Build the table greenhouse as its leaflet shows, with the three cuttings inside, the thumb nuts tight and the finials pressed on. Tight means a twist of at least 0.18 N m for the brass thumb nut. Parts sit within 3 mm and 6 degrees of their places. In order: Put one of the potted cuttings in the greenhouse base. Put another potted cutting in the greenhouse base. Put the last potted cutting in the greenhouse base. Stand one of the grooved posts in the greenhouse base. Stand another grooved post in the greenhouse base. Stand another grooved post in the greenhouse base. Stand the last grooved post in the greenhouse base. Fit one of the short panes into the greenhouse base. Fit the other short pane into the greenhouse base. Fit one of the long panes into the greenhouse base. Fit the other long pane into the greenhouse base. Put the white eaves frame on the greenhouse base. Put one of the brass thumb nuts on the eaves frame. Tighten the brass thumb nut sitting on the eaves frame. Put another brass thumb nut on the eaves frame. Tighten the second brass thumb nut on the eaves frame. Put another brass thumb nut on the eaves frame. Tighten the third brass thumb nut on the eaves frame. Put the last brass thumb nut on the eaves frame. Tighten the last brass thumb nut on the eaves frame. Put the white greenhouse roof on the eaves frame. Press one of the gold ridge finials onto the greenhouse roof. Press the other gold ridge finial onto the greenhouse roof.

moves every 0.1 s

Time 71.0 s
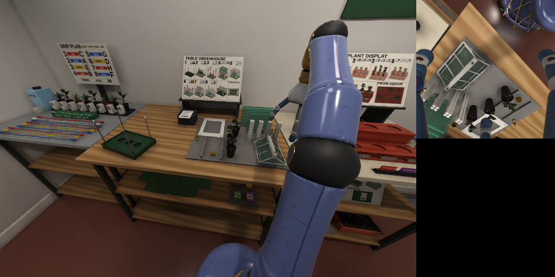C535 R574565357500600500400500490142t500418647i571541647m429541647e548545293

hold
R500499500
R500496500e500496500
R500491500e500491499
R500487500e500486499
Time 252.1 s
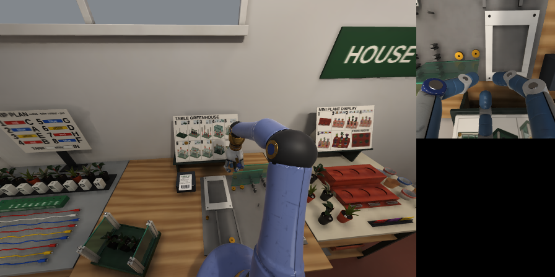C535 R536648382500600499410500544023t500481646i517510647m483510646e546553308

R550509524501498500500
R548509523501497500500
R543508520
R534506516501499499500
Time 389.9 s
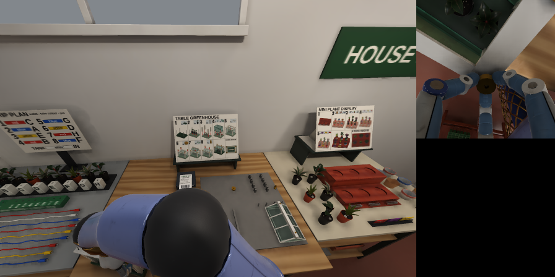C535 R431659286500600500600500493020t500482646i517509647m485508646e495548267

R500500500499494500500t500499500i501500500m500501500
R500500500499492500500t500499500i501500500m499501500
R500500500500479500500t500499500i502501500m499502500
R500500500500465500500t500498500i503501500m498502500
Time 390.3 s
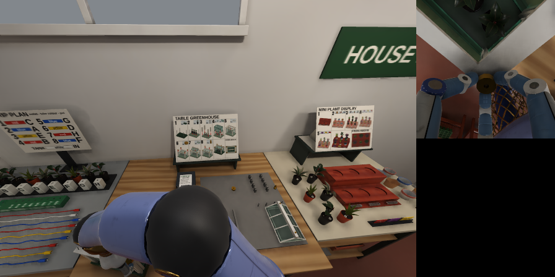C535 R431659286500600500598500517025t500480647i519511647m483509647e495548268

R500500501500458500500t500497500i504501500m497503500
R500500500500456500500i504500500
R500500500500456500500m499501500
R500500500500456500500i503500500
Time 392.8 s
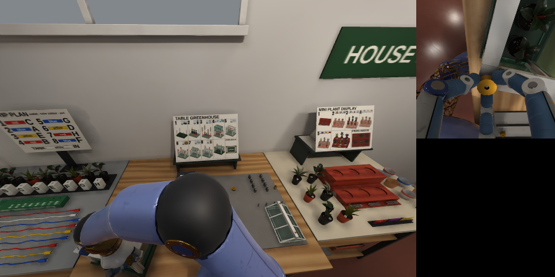C535 R431659286500600499549500587020t500483646i517508646m486510647e496548273

R500499500500531500500t500515492i479492488m521485486
R500499501500531500500t500517491i476491486m523484484
R500499500500531500500t500519489i474490484m525482482
R501499500501531500500t500519490
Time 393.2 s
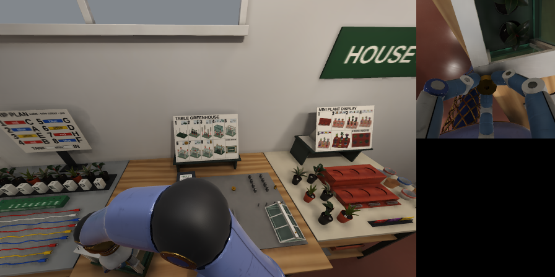C535 R431659286500600499583500556019t500484646i517507646m486510647e495548271

R501499500500530500500i474491485
R501499500500531500500
R501499500500531500500
R501499500500531500500i473493485m523480483
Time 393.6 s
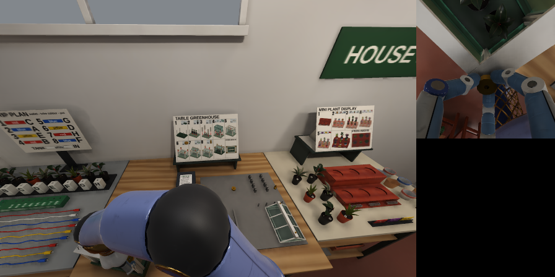C535 R431659286500600499599500513020t500483646i518506646m488513647e495548269

R501499500500529500500m521477483
R501499500501518500500i472495485m520475483
R501499500501507500500i472496485m518472483
hold
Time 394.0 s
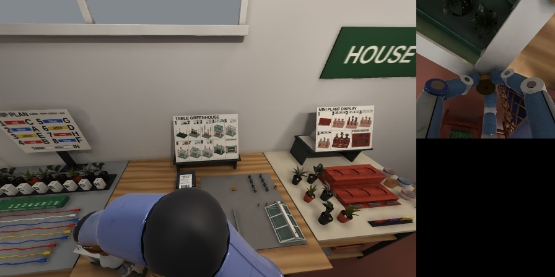C535 R431659286501600500600499490020t500483646i517505646m489515647e494548267

R500500500500499500500i472498485m517470482
hold
Ri473498485m517469481
hold
Ri473499486m516467481
Rt500512494i485496492m512479489
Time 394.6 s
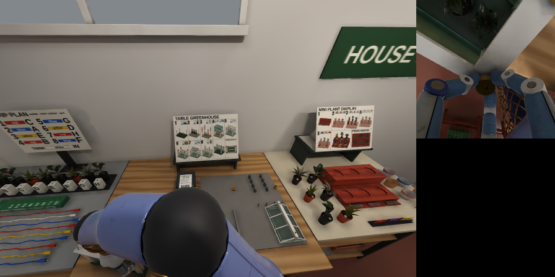C535 R431659286501600499600499492020t500483646i516506646m488515647e494548268

R500500499500498501500t500502499i497500499m502496499
R500500499500496501500t500499500i501500500m499501500
R500500499500495500500t500499500i501501500m498501500
R501500500501495500500t500498500i501501500m498501500
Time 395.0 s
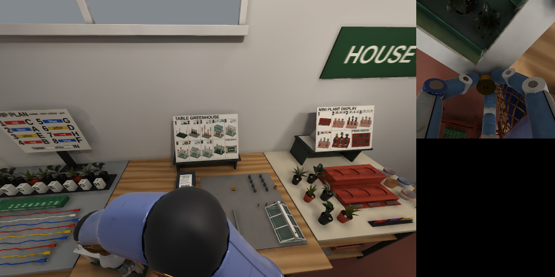C535 R431659286501600499600499497024t500481646i519507646m487516647e494548268

R501500500500495500500t500498500i501501500m498502500
R501500500500489500500t500496500i502502500m497502500
R500500500500475500500t500496500
R500499500500463500500t500496500
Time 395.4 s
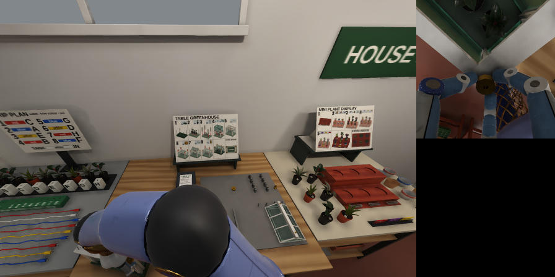C535 R431659286501600500599499512028t500478646i520508646m485517647e495548269

R500499500499459500500
R500499500499459500500t500499500i500501500m497499500
R500500500499458501500t500501500i500502500m497497500
R500500500499458501500i500503500m497496500
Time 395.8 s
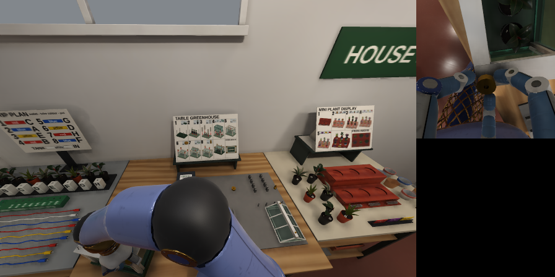C535 R431658286501600499575500566032t500475646i521509646m482517647e495548272

R500499500500458500500i500502500m498496499
R500499500500465500500
R500500500500481500500i500501500m499498500
hold
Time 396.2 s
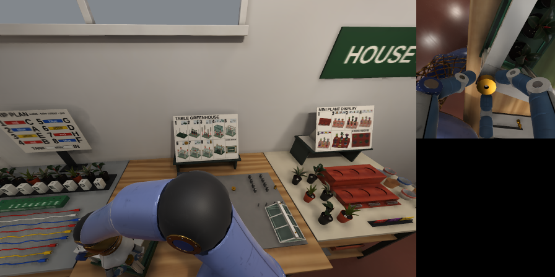C535 R431658286501600499528501596031t500476646i521511646m480513646e496548274

hold
Rt500501500i499500500m501499500
Rt500504500i496498500m505497500
Rt500504500
Rt500504500i496498500m505497500
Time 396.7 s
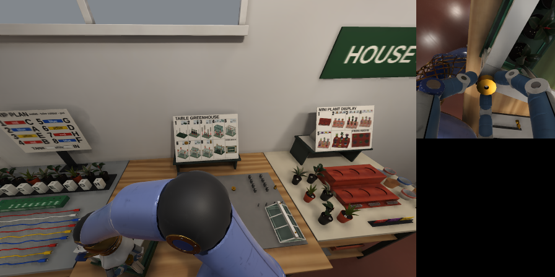C535 R431658286501600499528501596026t500479646i518511646m482511647e496548275

Rt500504500i496498500m500500499
Rt500504500i501500500m500500499
Rt500500501i499499500m502499499
Rt500505497i491495495m512493495
Rt500513493i481489489m521488489
Rt500515491i479488487m522487487
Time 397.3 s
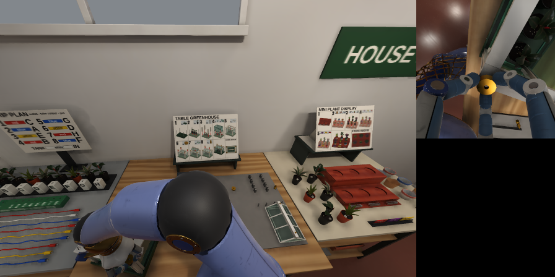C535 R431659286501600499528501596020t500483646i516510646m484509646e496548274

Rt500513494i482490490m519489490
Rt500512494m519490490
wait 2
R500499500500512500500
R500499500500525500500
R500499500500531500500
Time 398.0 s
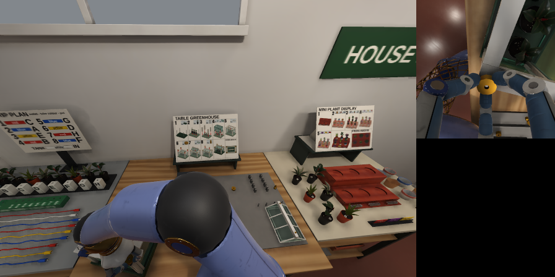C535 R431659286501600499539501592020t500483646i517509646m484509646e496548274

R500499500500531500500t500513493i480491489m519489489
R500499500500531500500
R500499500501531500500i479491489
R500499500501531500500t500514493i478491489m518488489
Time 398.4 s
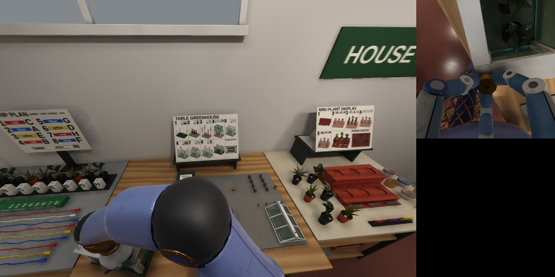C535 R431659286501600499576500564020t500483646i518508646m485510646e495548271

R500499500500530500500
R500499500500530500500i476492487m518487488
R500499500500531500500t500515492m518486488
R501499500500531500500i475492486m519486488
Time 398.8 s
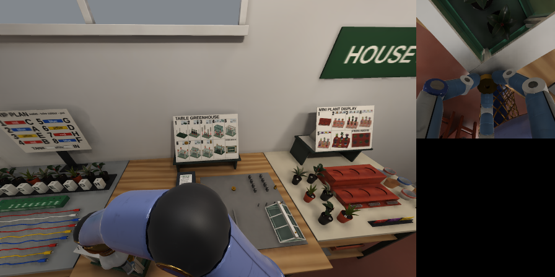C535 R431659286500600499597500524020t500483645i518508646m486510646e495548269

R501499500501529500500t500517491i472491484m520484486
R501499500501518500500t500518490i471491483m521484485
Rm520483486
Ri471492484
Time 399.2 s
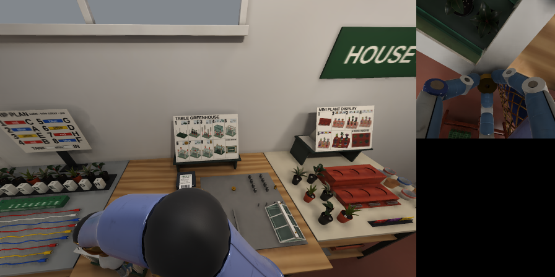C535 R431659286500600500600500491019t500483645i519507646m487510646e495548267

R501500500
Ri470493483m519483486
hold
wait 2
R501499500500498500500t501515493i475492487m516487490
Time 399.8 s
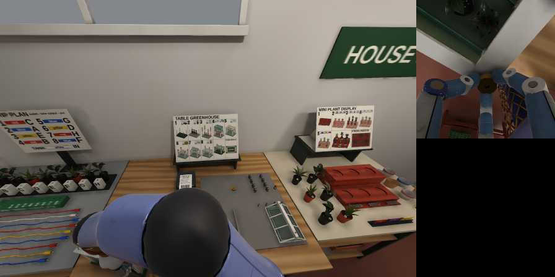C535 R431659286500600500600500492019t500483645i519507646m487509646e494548267

R501499500500496500500t500506498i490498497m506495497
R501500500500495500500t500499500i501500500m500501500
R500500500500495500500i501501500m499501500
R500500500500495500500t500499499i501501499
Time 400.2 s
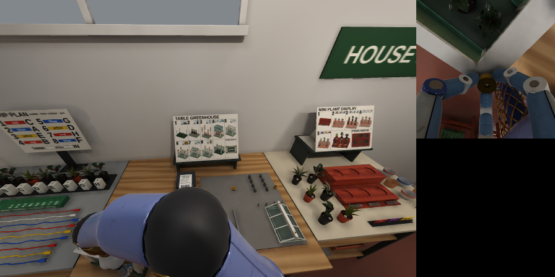C535 R431659286500600500600500499023t500481646i521508647m485510646e494548268

R500500501500492500500t500498499i501501499m499501499
R501500501500479500500t500497500i502501500m498502500
R501499500500466500500i502501500
R500499501500459500500t500499500m499502500
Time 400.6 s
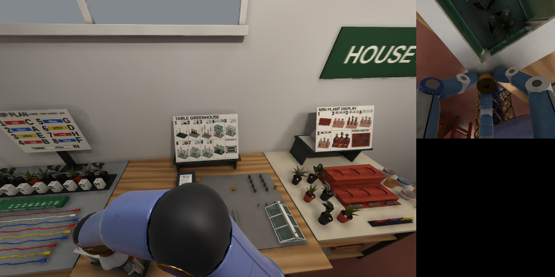C535 R431658286500600500593500536028t500479646i522509646m483511646e495548269

R500499501500458500500i499501500m498501500
R500500501500458500500t500499500i499502500m497501500
R501500500500457500500t500498501i498502500
R501499500500457500500
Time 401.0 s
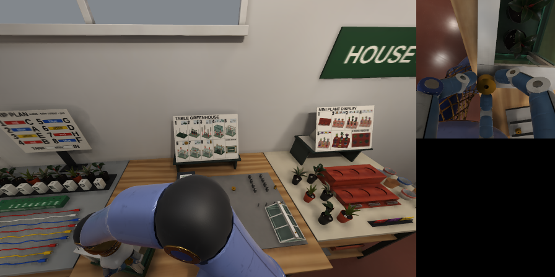C535 R432658286500600500553500585030t500477646i521511646m481512646e496548272

R500499501500461500500
R500500501499476499500t500499500i500501500m499500500
R500500500499491499500
R500500499500498500500
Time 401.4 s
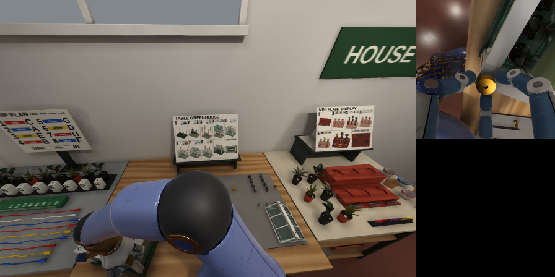C535 R431658286501600500526500597031t500476646i521512646m480512646e496548274

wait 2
Rt500502500i498499500m501499500
Rt500504500i496498500m503497500
hold
Rt500504500i496498500m504498500
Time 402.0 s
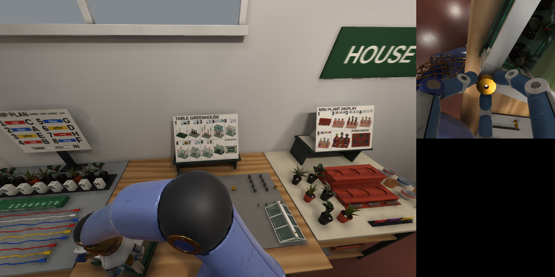C535 R431658286500600500526500597026t500479646i519511646m481510646e496548274

Rt500504500i496498500m504498500
Rt500504500i501500500m504498500
Rt500503499i495497498m504497498
Rt500510495i485491492m514492492
Rt500514493i480489489m518490489
hold
Ri482491490
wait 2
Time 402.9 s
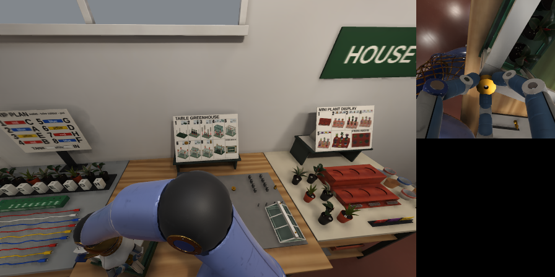C535 R431659286500600500526500597020t500483646i516509646m484509646e496548274

R501499500500513500500
R501499500500526500500
R500499500500531500500
R500499500500532500500t500512494i480495490m514488491
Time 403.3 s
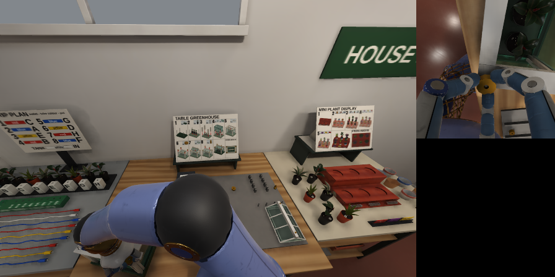C535 R431659286500600500558500581020t500483646i519505646m487512646e496548273

R501499500500531500500t500514493i476496488m515484489
R501499500500530500500t500516491i473496486m516481487
R501499501500523500500t500518490i470495484m517478485
R500499500500515500500i470496484
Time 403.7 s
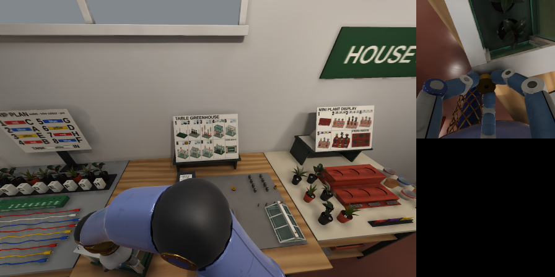C535 R432659286500600499584500554019t500482646i517507646m489513645e496548271

R500500500500499500500i472494484m515478486
Rm515477486
hold
Ri473492485m515477486
hold
Rt501519490i474492485m514476486
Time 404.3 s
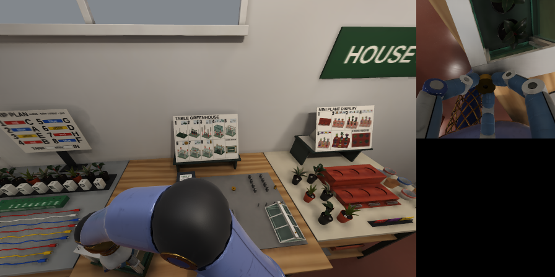C535 R432659286500600499582500557019t500482646i516509646m488512645e495548271

R500499500500505500500
R500499500500510500500
R500500500500509500500t501519490m514475485
R500500500500505500500
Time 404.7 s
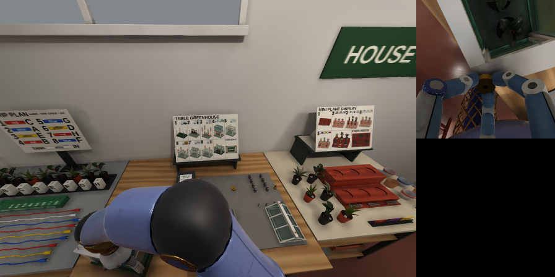C535 R432659286500600499587500549019t500482646i516509646m488512645e495548271

Ri474493485m513474485
hold
Rt501517491i478493488m515480487
R500499499t500507497i490497496m505490496
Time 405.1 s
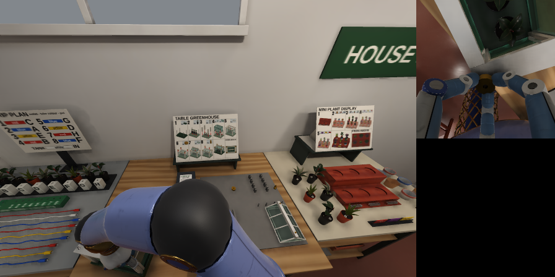C535 R432659286500600499587500549019t500482646i515509646m488511645e495548271

Rt500499500i501500500m500501500
R500498500t500499500i501500500m499500500
R500497500t500498500i501501500m498500500
R501489501t500498500i501501500m498500500
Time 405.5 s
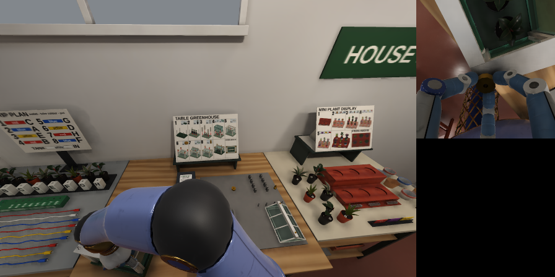C535 R432658286500600499588500548024t500480646i518510646m486513646e496548270

R503478502t500496500i503502500m495501500
R514476512500496500500t500494500i506504500m492502500
R527482525500492500500m492501500
R536493533500490499500t500496500m494500501
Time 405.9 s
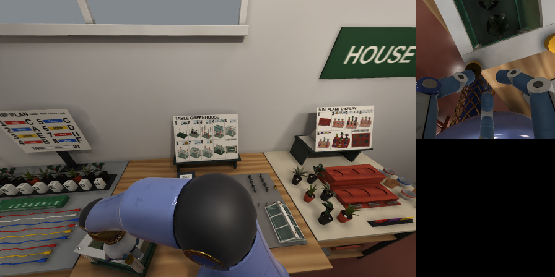C535 R437649292500600499585501553035t500474646i522513646m479514646e504544271

R539504535500490499500
R539510535500489499500
R540511536500489500500m499500500
R540511536501489500500
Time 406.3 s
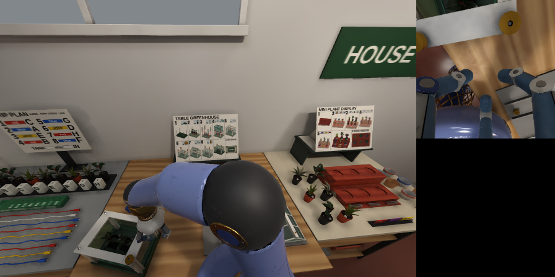C535 R454653307500600499575501566039t500472646i524514646m476514647e511542274

R540511535501489499500
R540511535500489499500
R539511535500490499500
R540511535501490499500
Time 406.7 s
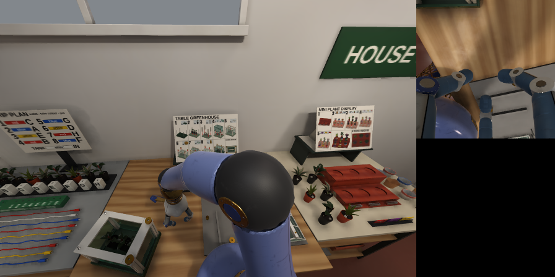C535 R471657322500600499564501577040t500472646i524514646m476514647e515542278

R540511535501489500500
R540511536500489500500
R539511536500489499500
R539511535501489499500
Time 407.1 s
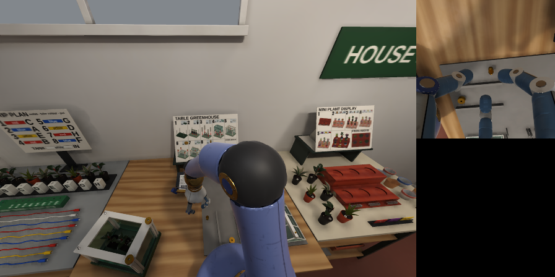C535 R489662338500600499550501587040t500472646i524514646m476514647e517543286

R540511535501489500500
R540511536501489500500
R539511536501489500500
R539511535501489499500
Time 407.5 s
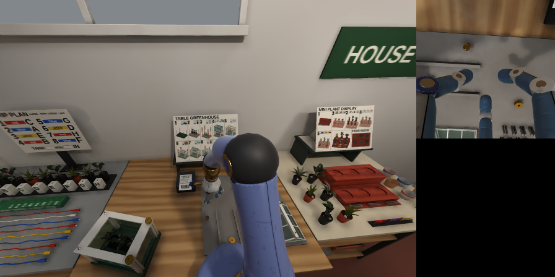C535 R506667353500600499535501594040t500472646i524514646m476514647e520547297

R540511535500489499500
R540511535500489500500
R539511535501489500500
R539511535501489500500
